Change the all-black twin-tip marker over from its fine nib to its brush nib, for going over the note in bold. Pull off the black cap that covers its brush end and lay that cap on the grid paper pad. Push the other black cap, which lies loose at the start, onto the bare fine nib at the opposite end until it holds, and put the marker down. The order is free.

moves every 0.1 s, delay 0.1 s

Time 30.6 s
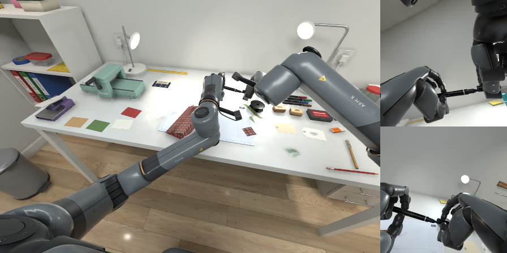C545 R553574375486588546554467578001t517533607i525555608m506545563r486543556e610563272 L528573383539551577512580441000t517465607i525446609m506455563r486458557e440605292

R515501495
R514501495
R511500496
R506501498
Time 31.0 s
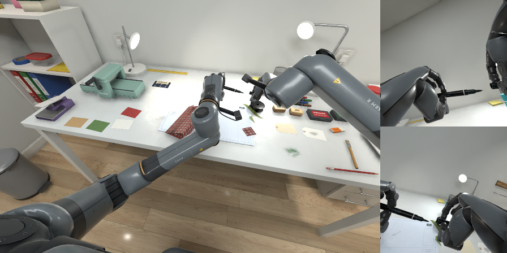C545 R559574373486587546554467578001t517533607i525555608m506545563r486543556e613562267 L528573383539551577512580441000t516465607i525446609m506455563r486458557e440605293

hold
hold
hold
R500503503499500500500 L490502503497501500500e489498501
R500507507497499499500 L479505506494502501500
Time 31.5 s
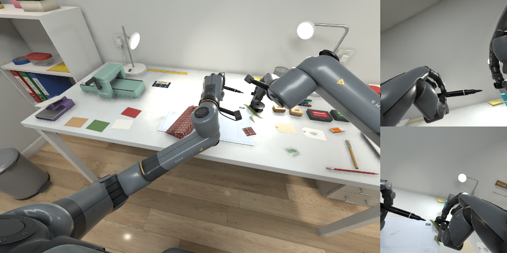C545 R559574373486588546554467578001t517533607i525555608m506545563r486543556e613562267 L528573383539551577512580441000t516465607i525446609m506455563r486458557e439605293

R499511510496499499500 L467509510491504502500
R499513512496499500500 L459511513488505503500
R500516513495499499500 L455512514487505504500e459486501
R501518515494499499500 L454512514487505504500e457480503
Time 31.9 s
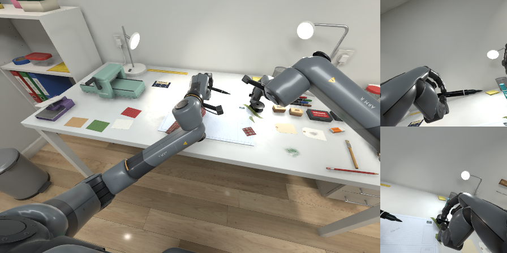C545 R559580377486590540552472580000t517533607i525555608m506545563r486543556e610563271 L512578388541563565505570429000t516465607i525446609m506455563r486458557e424602292

R500520518494499499500 L453512514486505505500e457476502
R500522519493498499500 L452513514486505505500e458471501
R500521518493498499500i500495497 L453513514486505506500t504489495i499512492
R501521518494499499500t501506498i500494497r500500501 L453513515486505506500
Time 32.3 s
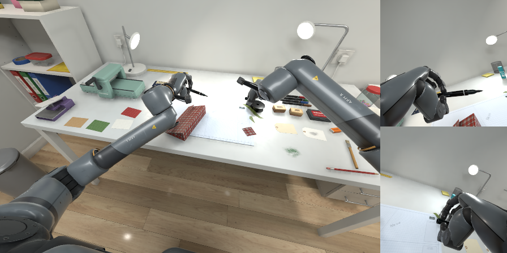C545 R559589385487594530550480584000t517533607i525555608m506545563r486543556e604565277 L492584393541578548495554416000t516465607i525446609m506455563r486458557e406590292

R501522518494499499500t501507498i499493496e484504514 L453512515487505506500
R500522517493499499500t501508497i499492495e482505514 L454513515487505507500
R500524516493499498500t501509496i499491494 L453512515487505507500
R501524514494499498500t502510496i499490494 L452513515487505507500
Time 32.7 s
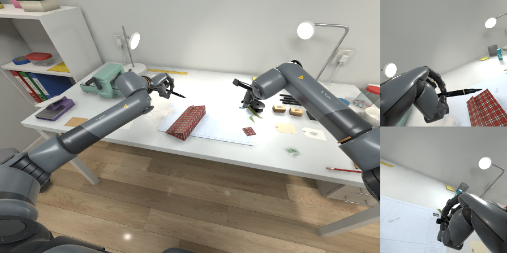C545 R559600394489598518548489587000t517533607i525555609m506545563r486543557e596566284 L468591400534590526482533407000t517465607i525446609m506455563r486458557e394574293

R501524510494499499500 L454515514487505507500
R500523508494499499500 L456518514487505508500
R500522505495499499500t501508496i499492494 L465527512488505509500
R500520502496499499500t501505498i500495496r500500499 L475537509489505509500
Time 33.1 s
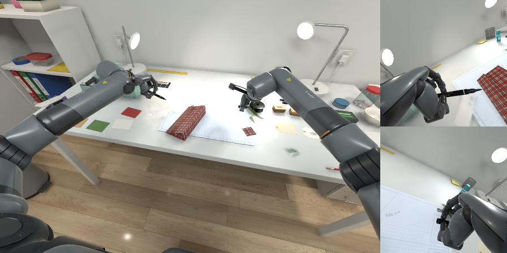C545 R559610397490599509546496589000t517533608i525555609m506545563r486543557e590567288 L451598405526596508473515405000t517465607i525446609m506455563r486458557e394566297

R500517501497499500500t501503499i500496497 L486542505490504508500
R501515500498499500500 L495541502493503506500
R500513499 L499535501496502504500
R500510499 L500529500
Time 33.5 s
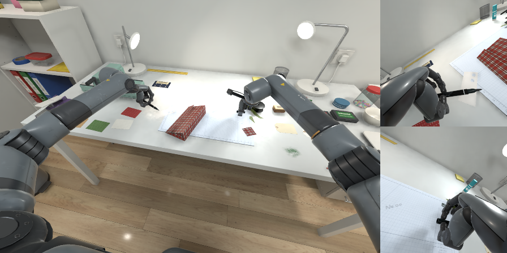C545 R559618397490599505545500589000t517533608i525555609m506545563r486543556e587568289 L445618406516598493466499406000t517465607i525446609m506455563r486458557e400569301

R500508499 L500521500
R500506500 L500516499
R500503500 L500508500
hold
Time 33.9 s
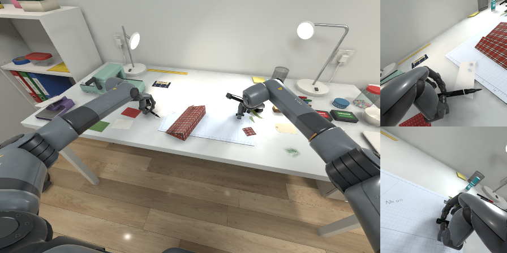C545 R560621397491599505545500589000t517533608i525555609m506545563r486543556e587569288 L445625406516599493466498406000t517465607i525446609m506455563r486458557e402572301

hold
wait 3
R500500500
R500501500 L500501500
R500502500 L500502500
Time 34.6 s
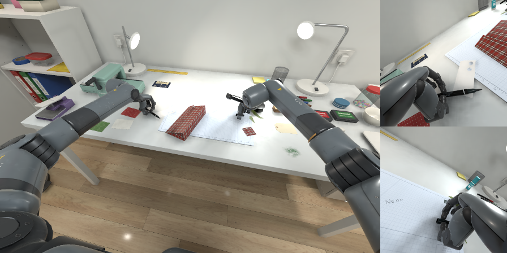C545 R560621397491599505545500589000t517533608i525555609m506545563r486543556e587569288 L445625406515599493466499406000t517465607i525446609m506455563r486458557e402572302

R500502500
R500502500 L500502499
L500502499
R500499500 L500500500
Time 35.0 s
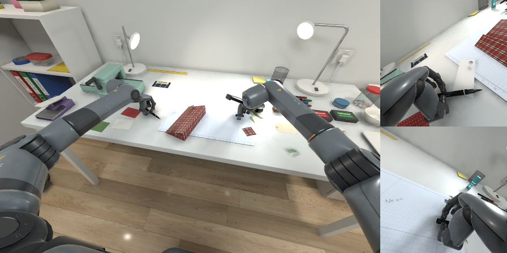C545 R560622397491599505545500589000t517533608i525555609m506545563r486543556e587569289 L445626406515599493466499406000t517465607i525446609m506455563r486458557e402573302

R500499500
hold
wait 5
R500501500
R500502500
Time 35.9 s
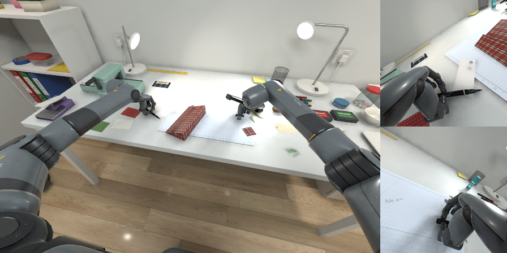C545 R560621397491599505545500589000t517533608i525555609m506545563r486543556e587569288 L445626406515599493466499406000t517465607i525446609m506455563r486458557e402573302

R500502500
R500502500
R500502499
R500502499
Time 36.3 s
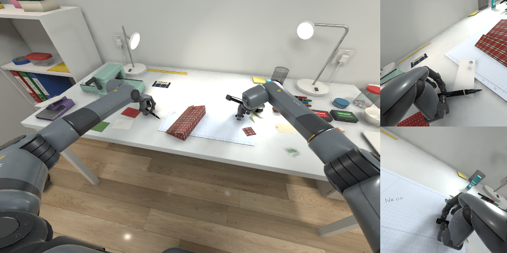C545 R560622397490599505545500589000t517533608i525555609m506545563r486543556e587570288 L445626406515599493466499406000t517465607i525446609m506455563r486458557e402573302

R500500500
L500500500
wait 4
Ri500497498 Lt503492497i499509493
Rt500501500i500499500 Lt501497499i500503498
